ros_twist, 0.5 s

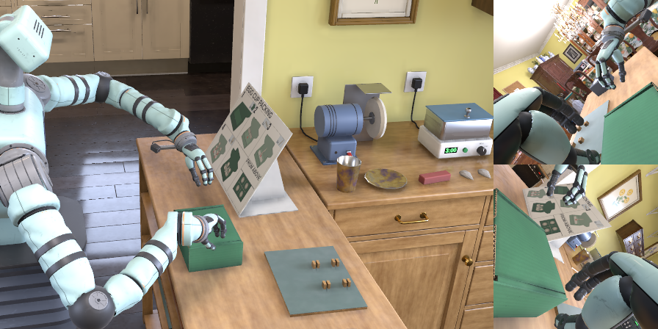R 490 -149 115, 38 21 -90, 58 70 41, 27, tips 11 19 103, 19 59 106, 3 59 106. L 503 69 165, 18 -46 -87, -31 81 -50, 33, tips 13 -17 105, 18 -62 105, 3 -61 106. Base. Camera 110 -1597 1106, 26 85 -46, 96 -27 5

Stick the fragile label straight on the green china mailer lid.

right_twist: {linear: {x: 0.058, y: -0.252, z: -0.027}, angular: {x: 0.25, y: -0.37, z: -0.62}}
right_gripper: {position: 0.026}
right_thumb: {thumb_x: 0.002, thumb_y: 0.002, thumb_z: 0.002}
right_index: {index_x: -0.002, index_y: 0.000, index_z: -0.002}
right_middle: {middle_x: 0.003, middle_y: 0.001, middle_z: -0.001}
left_twist: {linear: {x: 0.002, y: -0.001, z: 0.000}, angular: {x: 0.00, y: 0.00, z: 0.00}}
left_gripper: {position: 0.029}
left_thumb: {thumb_x: 0.000, thumb_y: -0.003, thumb_z: 0.000}
left_index: {index_x: 0.000, index_y: 0.002, index_z: -0.001}
left_middle: {middle_x: 0.000, middle_y: 0.000, middle_z: 0.000}
cmd_vel: {linear: {x: 0.000, y: 0.000}, angular: {z: 0.000}}
